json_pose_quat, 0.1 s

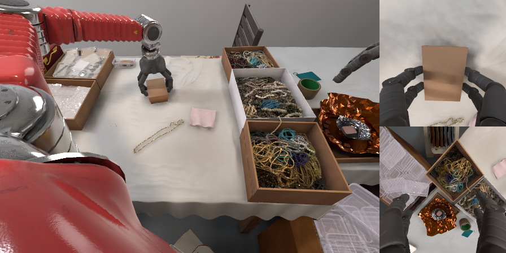R 544 3 319, 0 0 -100, 0 100 0, 126, tips 18 -74 147, 18 74 147, -18 74 147, -18 -74 147. L 437 602 37, 0 0 -100, 87 -49 0, 74, tips 18 47 147, 18 -44 147, -18 -44 146, -18 46 146. Camera 97 55 544, 45 46 -77, 72 -70 0
{"right": {"position": [0.544, 0.003, 0.319], "rotation": [0.001, 0.000, -1.000, 0.000], "gripper": 0.126, "thumb": [0.018, -0.074, 0.147], "index": [0.018, 0.074, 0.147], "middle": [-0.018, 0.074, 0.147], "ring": [-0.018, -0.074, 0.147]}, "left": {"position": [0.437, 0.602, 0.037], "rotation": [0.002, -0.864, -0.503, 0.000], "gripper": 0.074, "thumb": [0.018, 0.047, 0.147], "index": [0.018, -0.044, 0.147], "middle": [-0.018, -0.044, 0.146], "ring": [-0.018, 0.046, 0.146]}}

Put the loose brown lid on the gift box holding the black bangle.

{"left": {"position": [0.437, 0.602, 0.036], "rotation": [0.003, -0.864, -0.503, 0.001], "gripper": 0.076, "index": [0.018, -0.045, 0.147], "middle": [-0.018, -0.045, 0.146]}}
